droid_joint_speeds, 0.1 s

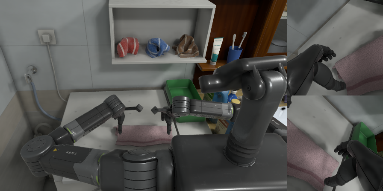R joints 75 9 -82 100 37 -91 79, 465 71 66, 0 0 -100, 99 11 0, 80, tips 15 -1 124, 21 94 125, 4 94 125, -12 95 121, -27 96 107. L joints 57 66 -59 117 49 -69 51, 473 293 65, 0 0 -100, -100 1 0, 80, tips 15 1 124, 21 -94 125, 4 -94 125, -13 -95 121, -27 -94 107. Torso joints 293. Base. Camera -301 249 786, 81 -7 -58, -6 -100 3

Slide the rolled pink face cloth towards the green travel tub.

[-0.01, -0.01, -0.01, -0.05, -0.02, 0.04, -0.02, 0.17, 0.000, 0.000, 0.000, 0.000, 0.000, 0.000, 0.000, 0.000, 0.000, 0.000, 0.000, 0.000, 0.000, 0.000, 0.000, -0.01, -0.03, -0.01, -0.04, -0.02, 0.01, -0.01, 0.17, 0.000, 0.000, 0.000, 0.000, 0.000, 0.000, 0.000, 0.000, 0.000, 0.000, 0.000, 0.000, 0.000, 0.000, 0.000, 0.000, 0.000, 0.000, 0.00]
